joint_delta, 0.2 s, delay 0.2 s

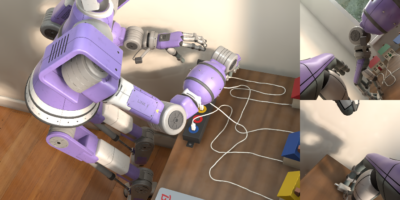R joints 56 -1 -54 76 39 -62 -22, 440 161 19, -2 0 -100, 31 95 -1, 6, tips 15 36 124, 24 58 126, 6 57 125, -10 40 63. L joints -29 11 2 135 -2 0 1, 318 192 117, 70 2 -71, -70 21 -69, 96, tips 15 12 123, 21 -106 124, 4 -107 125, -13 -107 122. Torso joints 442. Base. Camera 383 -972 1260, -14 64 -76, 99 4 -15

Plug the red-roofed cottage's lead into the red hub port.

R471562465701367447569494t502519492i498488496m499490496r500500496 Lt500500500i500499500m500500500r500500500 B500500500
